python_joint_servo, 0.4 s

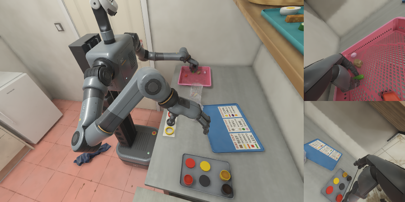R joints 11 66 17 129 67 -93 27, 500 -362 364, 1 1 -100, 100 8 1, 96, tips 17 -13 122, 29 106 123, 6 107 125, -18 107 121. L joints -7 43 4 94 36 -53 13, 507 523 20, 0 0 -100, -98 -22 0, 0, tips 17 -33 124, 24 -56 124, 6 -44 70, -13 -40 62. Torso joints 699. Base. Camera 503 -676 780, -27 67 -69, 96 25 -13
right.servo_j([0.188, 1.148, 0.300, 2.244, 1.171, -1.631, 0.478])
right.gripper.move(0.096)
right.move_thumb(0.017, -0.013, 0.122)
right.move_index(0.029, 0.106, 0.123)
right.move_middle(0.006, 0.107, 0.125)
right.move_ring(-0.018, 0.107, 0.121)
left.servo_j([-0.126, 0.755, 0.074, 1.649, 0.624, -0.922, 0.228])
left.gripper.move(0.000)
left.move_thumb(0.017, -0.033, 0.124)
left.move_index(0.024, -0.056, 0.124)
left.move_middle(0.006, -0.044, 0.070)
left.move_ring(-0.013, -0.040, 0.062)
torso.move(0.699)
base.move(0.000, 0.000, 0.000)

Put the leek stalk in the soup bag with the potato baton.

right.servo_j([0.187, 1.148, 0.302, 2.245, 1.171, -1.632, 0.478])
left.servo_j([-0.135, 0.768, 0.090, 1.680, 0.634, -0.948, 0.235])
left.move_thumb(0.018, -0.040, 0.122)
left.move_index(0.024, -0.051, 0.122)
left.move_middle(0.006, -0.044, 0.066)
left.move_ring(-0.013, -0.041, 0.059)
